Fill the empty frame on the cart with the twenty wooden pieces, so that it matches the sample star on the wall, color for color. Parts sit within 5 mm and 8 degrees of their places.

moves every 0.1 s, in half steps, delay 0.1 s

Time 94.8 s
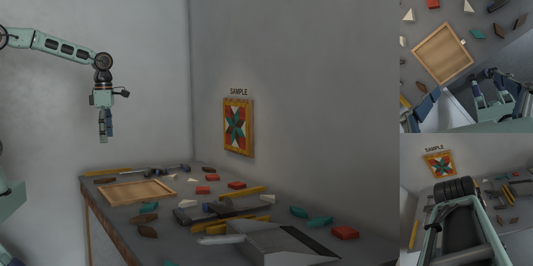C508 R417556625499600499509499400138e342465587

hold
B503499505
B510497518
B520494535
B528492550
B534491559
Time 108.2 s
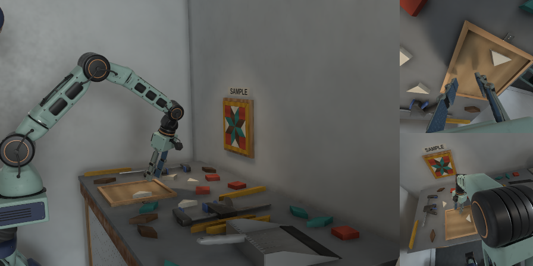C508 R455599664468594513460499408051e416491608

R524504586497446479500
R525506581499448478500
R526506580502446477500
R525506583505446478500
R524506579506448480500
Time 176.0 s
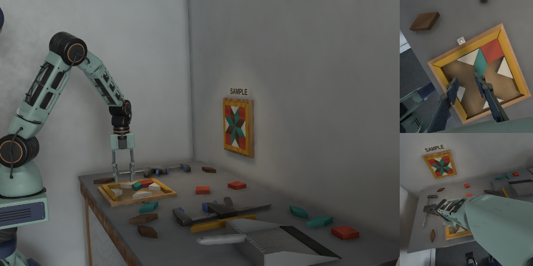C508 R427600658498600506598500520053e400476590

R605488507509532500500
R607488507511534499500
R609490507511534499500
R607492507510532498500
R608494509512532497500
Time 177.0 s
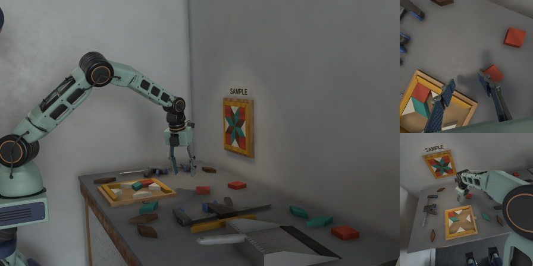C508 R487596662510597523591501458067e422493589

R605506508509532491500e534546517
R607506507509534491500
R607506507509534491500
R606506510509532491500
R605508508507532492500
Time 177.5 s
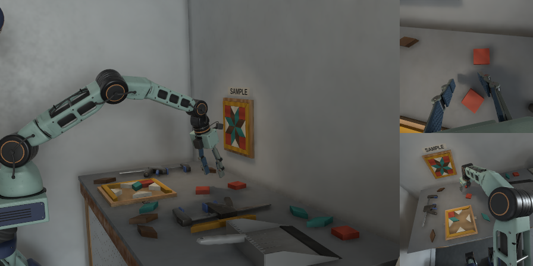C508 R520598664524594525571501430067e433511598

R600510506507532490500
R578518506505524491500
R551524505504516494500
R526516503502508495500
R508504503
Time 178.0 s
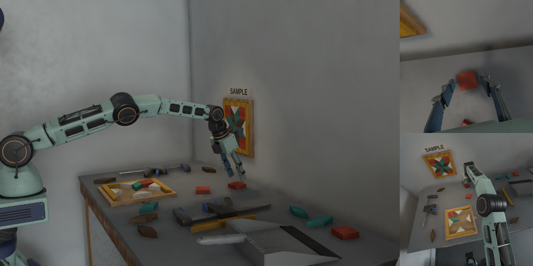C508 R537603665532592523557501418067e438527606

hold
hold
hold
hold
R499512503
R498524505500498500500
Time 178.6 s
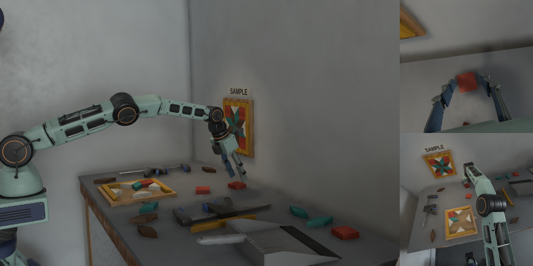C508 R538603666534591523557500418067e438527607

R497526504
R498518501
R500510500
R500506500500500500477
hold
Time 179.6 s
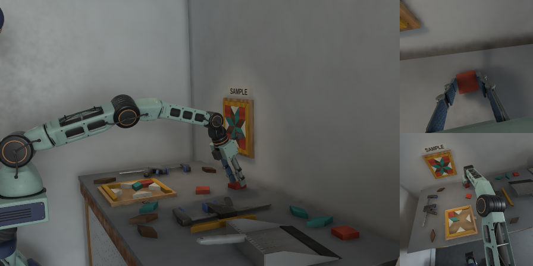C508 R537608666533591523557500418053e439529607

hold
R500492500
R496480500500498500500
R470468501500490500500
R436464501498480501500
R409468498497470499500
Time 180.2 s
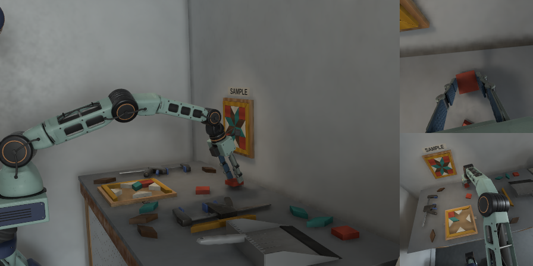C508 R530603666532591525564499423053e436518602

R395476498498466501500
R391482498496464502500e468430445
R389484499496462502500
R389486499496462502500
R386488498496462502500
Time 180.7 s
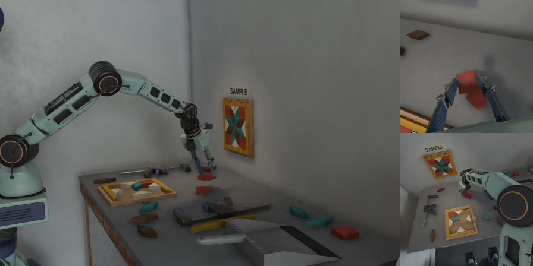C508 R500598665523592532586497448053e425497588

R388488497496464502500
R386490498496464502500
R387492500496462502500
R391494498498462501500
R391496498498464501500
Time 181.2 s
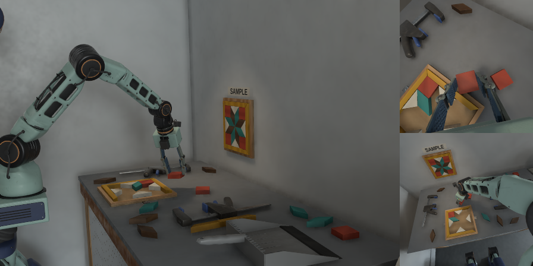C508 R472595665513593535597495477053e416487581

R389500499498464501500
R389502499497462499500e477484475
R388502497497462499500
R391502498498464501500
R390502500498464501500
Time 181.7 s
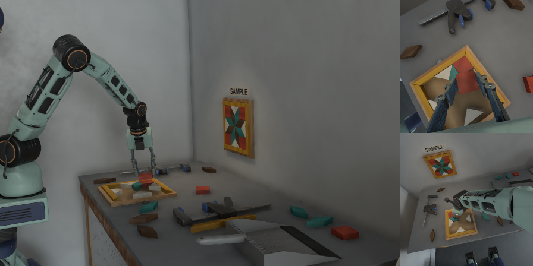C508 R442595663502593536599493512053e407480575

R389502499497462499500
R397506497497466499500
R420514498498474501500
R445520499500480500500
R474514501
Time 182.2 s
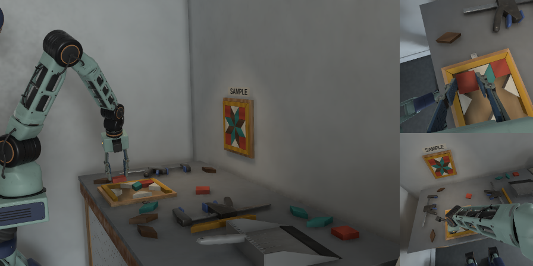C508 R415598663493594533591492540053e401477573

hold
hold
hold
hold
R498506501498500501500
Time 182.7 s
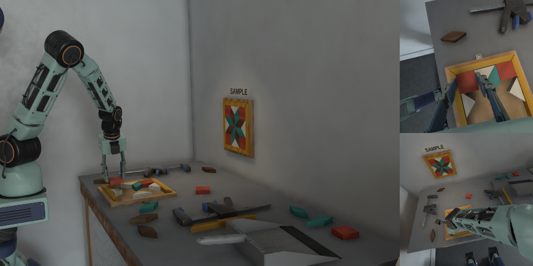C508 R413599663492594534590492543053e402477574

R497512504
R497512504498500501500
R498510501
R497506499
R496504500
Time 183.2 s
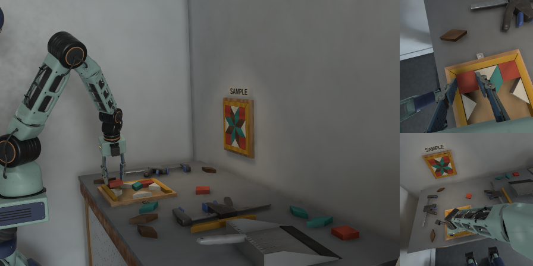C508 R413602663491594532590494543053e404478576

R498506501502500504500
R502510499503500507500
R505512497506500513500
R505510497505500515500
R504504500502500510500
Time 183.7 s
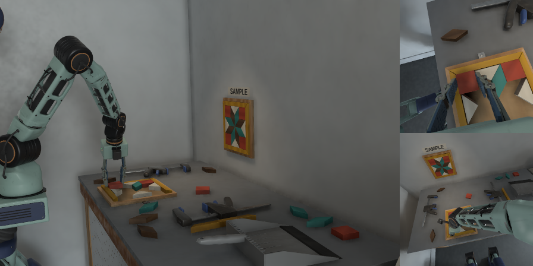C508 R413604663485592535590499543053e409482573

hold
R500500500
hold
hold
hold
R500500500500500500510
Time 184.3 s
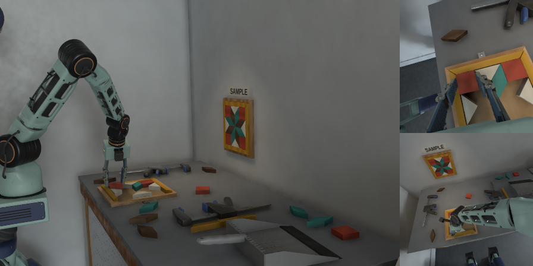C508 R413605663482592536590501543053e412485571

R500500500500500500507
hold
hold
hold
hold
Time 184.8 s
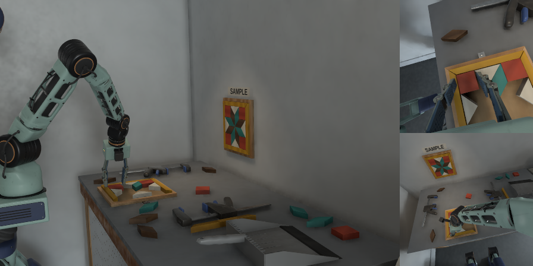C508 R413605663482592536590501543060e412485571

R500490500
R503480496500502500500
R520472477497510499500
R539470455495518498500
R556476434495526498500
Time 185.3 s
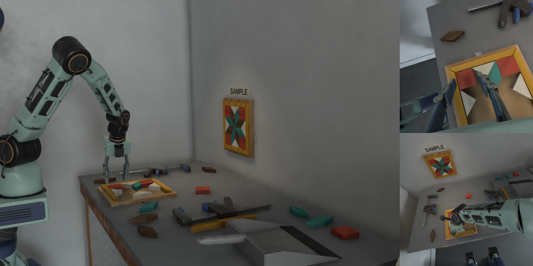C508 R418599658486593535593501536060e406481567

R566486423493532499472
R570492419492534497500
R570492419490534498500
R573492415488536499500
R572492418489534501500
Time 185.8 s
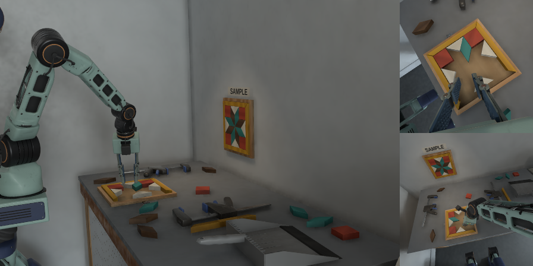C508 R434596638497595531600501508032e397477560

R572492418491534500500
R571494416491534500500
R569496417489534501500e496500495
R570498419489534501500e505504496
R572500418490536502500e512506497
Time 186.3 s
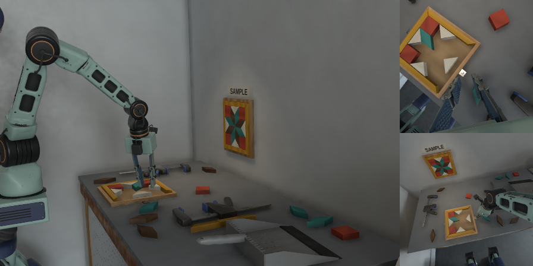C508 R454594615505597523597501475032e392475557

R572502418490534502500e519510498
R568506420490534502500e524514495
R568506420490534502500
R570508419491534504500
R570510419493534503500
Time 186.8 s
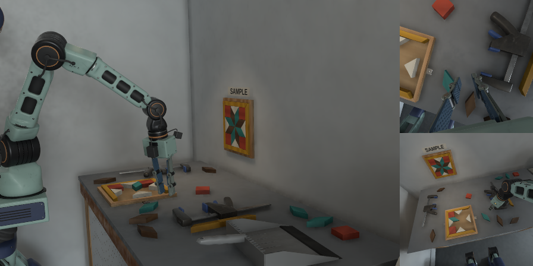C508 R473595592507599512583501445032e398479555

R571510416493536503500
R570508419492534506500
R570508419492534506500
R568510420494534505500e547546487
R565512421495534504500e548552484
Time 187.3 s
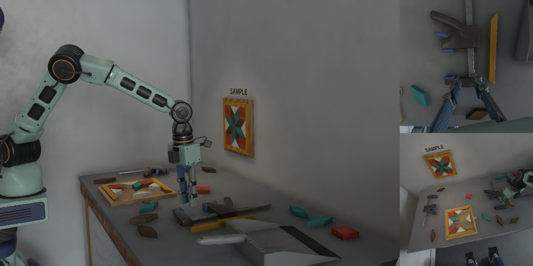C508 R493597569504600504560501420032e411489553

R564516424495532504500e550556490
R546526448495522504500
R527534468496514502500
R512524488
hold
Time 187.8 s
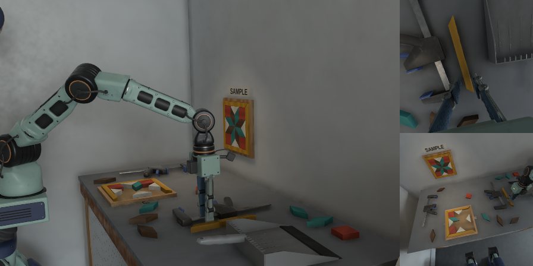C508 R505604554500600500542500409032e423504550

hold
hold
hold
R496510502
R495520503
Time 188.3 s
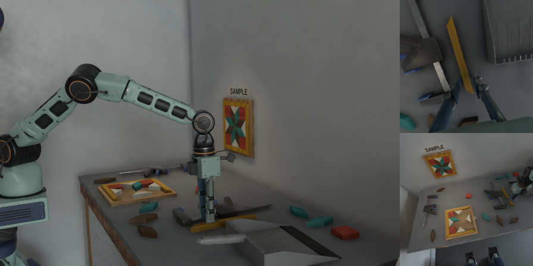C508 R505605554500600500542500409032e423503550

R496524502
R499520503500498500477
R501512502
R500504500500500500500
hold
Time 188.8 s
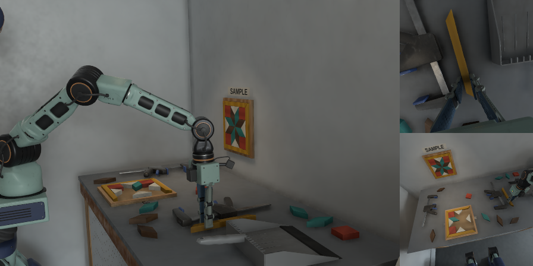C508 R505609555500600500543500410019e424504549

R500500500
hold
hold
R500490500
R498478501
R491456509
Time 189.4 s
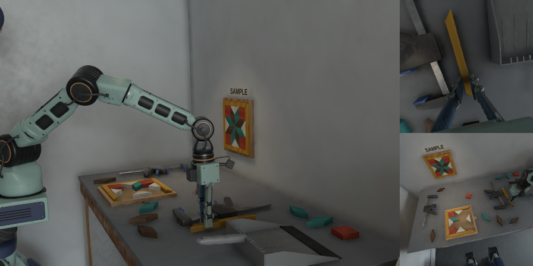C508 R505608555500600500542500409018e424504550

R479444521
R457452544
R435476563
R424492573e455446521
R423496576e457454522
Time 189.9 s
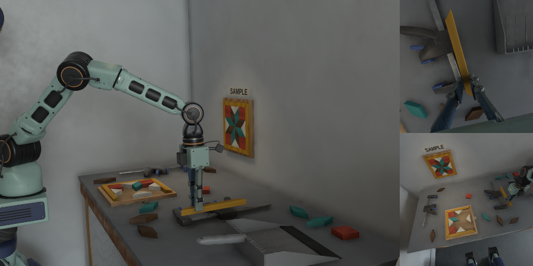C508 R493598566501600500542499409018e412489555

R426498574
R425500577
R425498575
R422498574
R423500576503498501500
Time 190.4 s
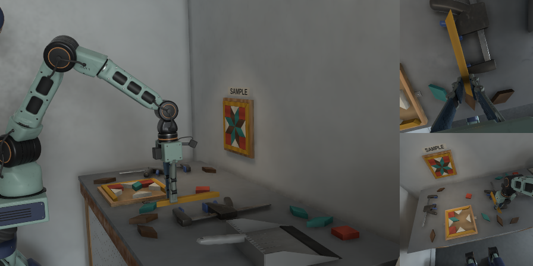C508 R475597584501600500542499409018e403480562

R425500575
R425500575
R425502572e467480529
R425504572500500500500e469484528
R425504572
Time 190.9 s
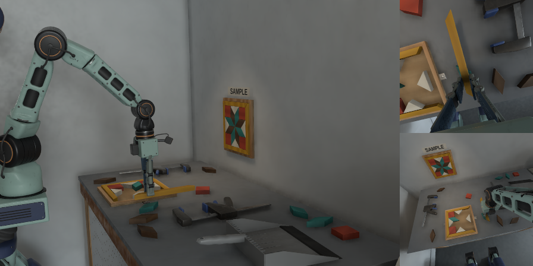C508 R454597605502600500543500410018e392472572

R426502574
R430504568
R447514551
R465520534
R483516517
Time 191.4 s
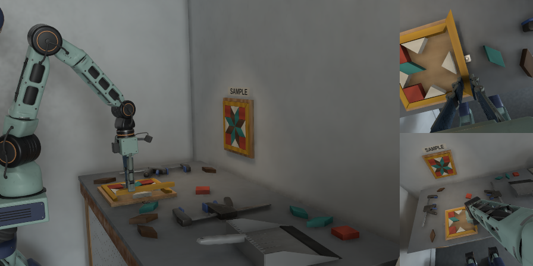C508 R434600624502600500543499410018e386469582

hold
R500500500
hold
hold
R502502499502498499500
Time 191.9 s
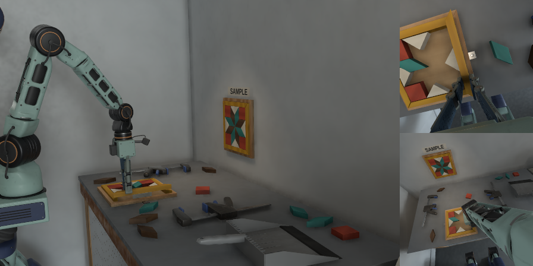C508 R433601625502600500543500410018e387469582

R503506501501498497500
R501512502
R500514500
R501512502500502500500
R500506504
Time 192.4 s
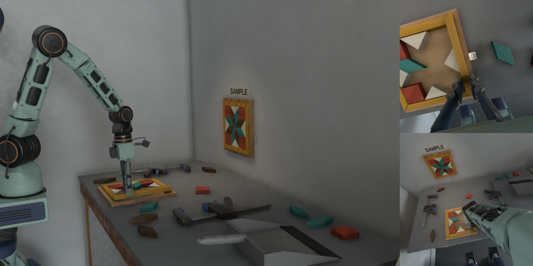C508 R433604625503600501543500410018e389470582

R500506504
R501508502
R499506498
R498504496500498500500
R501506497501498502500
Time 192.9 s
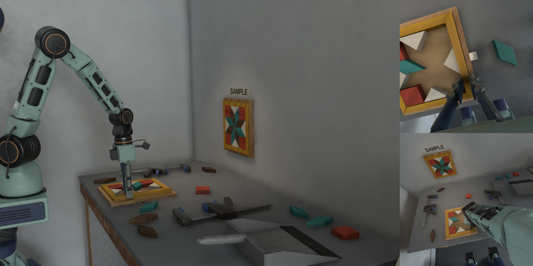C508 R433606626503600501543500410018e390471582

R502510499499500503500
R502508499
R500502500498500501500
R500500500
hold
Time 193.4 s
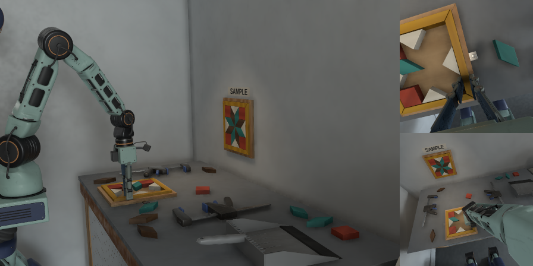C508 R433607626501600500543499410018e393472583

R500500500500500500510
R500500500500500500507
hold
hold
hold
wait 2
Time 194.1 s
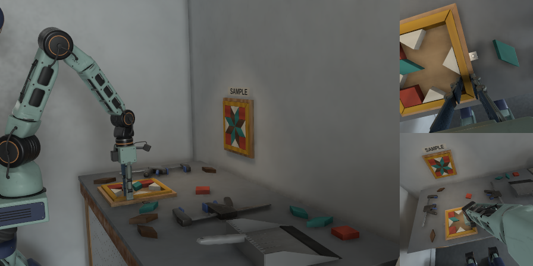C508 R433607626501600500543499410026e393472583

hold
R500492500
R497480504
R486470526500496500500
R472468553500492500526
R459474578500488500500e493498519
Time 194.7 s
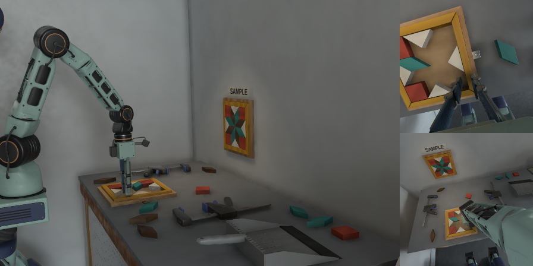C508 R430601631501600500546499411027e388470584

R452486591501486502500
R449492594501486502500
R447490600501486502500
R444492599501484502500
R447494595501484502500
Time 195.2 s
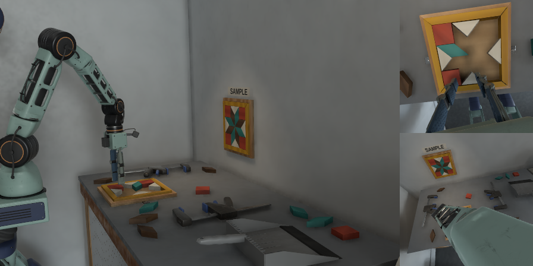C508 R417598658501600499558499418052e392473594

R448498597503486501500e528522551
R447502600503486501500e529528557
R448506597501486502500e523532564
R449506594500486500500e518534567
R449506594502486499500e514534568
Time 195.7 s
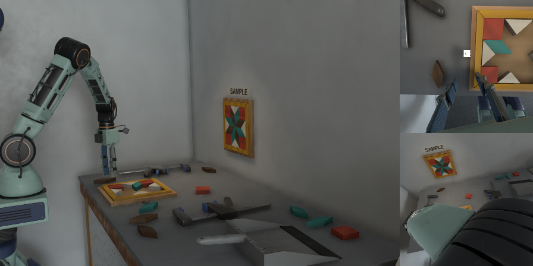C508 R403599684500600499568499427052e399481612

R452508591503486501500
R463516568503490501500
R474524548503492501500
R488516521
hold
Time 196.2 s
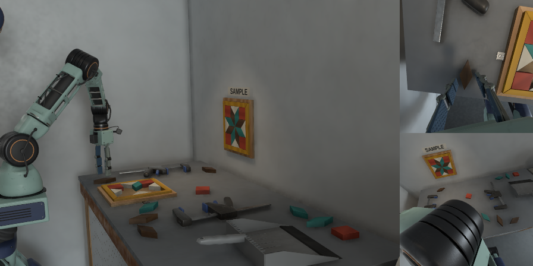C508 R394603701500600499575500434052e400489626

R502498499
hold
hold
R504510500
R507520501500498500500
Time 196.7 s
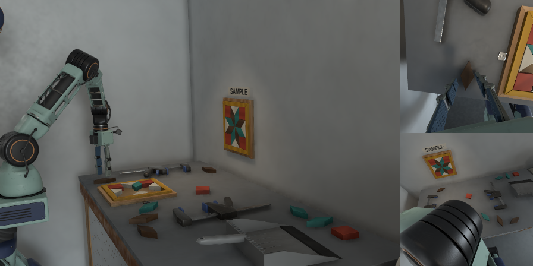C508 R394603701500600500575500434052e400488625

R506522499
R502516499
R500510500
R500506500500500500477
hold
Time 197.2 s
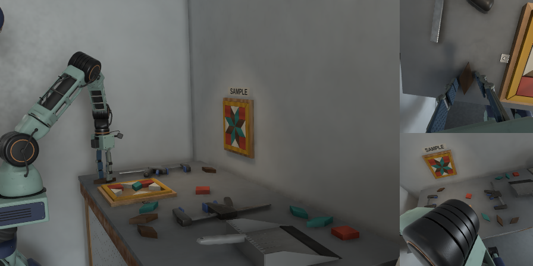C508 R395608701500600500575500434052e402490627

R500502500
hold
hold
hold
hold
R500492500
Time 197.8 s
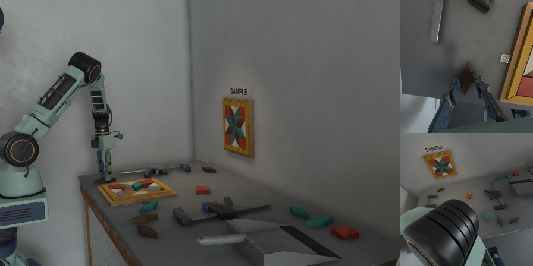C508 R395608701500600500575500434037e402490627

R503482496500502500500
R516472482499516498500
R530470464501534497500
R546470448501550497500
R556474436499560498500
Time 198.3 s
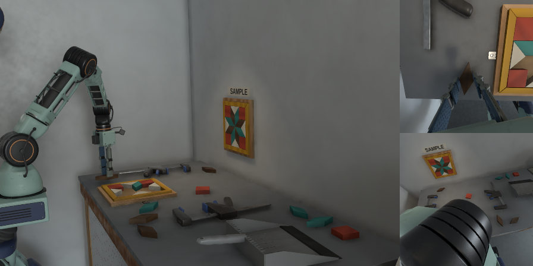C508 R399602695501600501562500422037e399486622

R558480431499562498500e484468450
R560484430498564496500e481472454
R560488430497564495500e479476464
R558492431496562495500
R557496434496562497500
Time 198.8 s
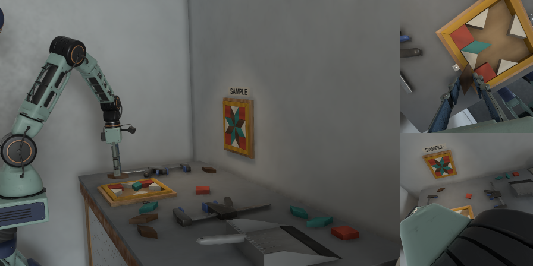C508 R417597674505600498501498400037e393476607

R552500441496556497500
R538510454496542497500
R527518468498528496500
R515514484499514498500
hold
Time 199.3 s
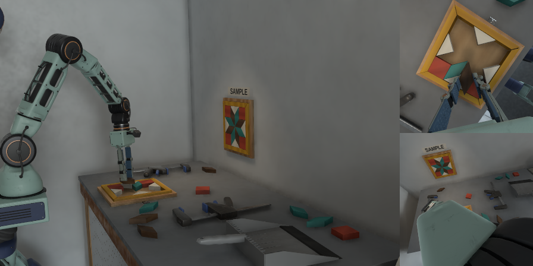C508 R427599663506600495466497406037e392475605

R500500500
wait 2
R502502499
R504504498497498499500
R504508498
R500510500
